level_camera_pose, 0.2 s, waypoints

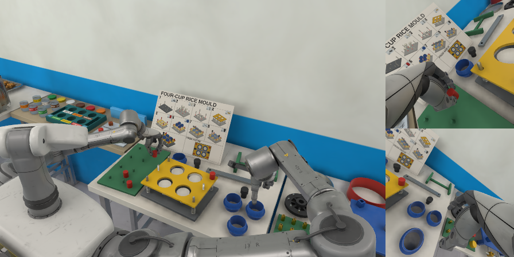R 246 706 742, 0 100 0, 51 0 86, 77, tips 11 5 134, 26 97 136, 7 98 135, -11 43 71. L -163 814 1115, 0 100 0, -76 0 -65, 14, tips 16 -34 134, 26 -65 136, 7 -64 135, -11 -44 68. Base. Camera 893, 1 52 85, 100 -3 0
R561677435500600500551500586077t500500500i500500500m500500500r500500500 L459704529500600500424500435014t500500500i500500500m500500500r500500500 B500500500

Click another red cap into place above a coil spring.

R562677435500600500552500586077i500501500 L473688515500600500423500436000t503470488i496516493m499514494r500499495
